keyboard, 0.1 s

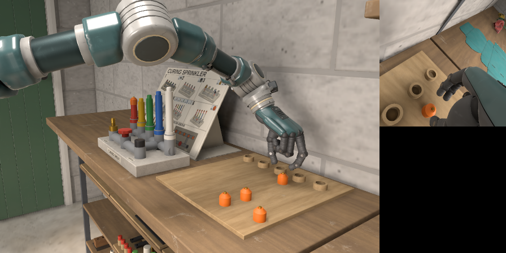R 231 256 724, 0 100 0, 74 0 -68, 34, tips 15 22 125, 23 71 125, 6 71 125, -10 40 66, -22 39 60. Base. Camera 322, 0 23 97, 100 0 0

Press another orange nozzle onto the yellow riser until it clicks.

> f5
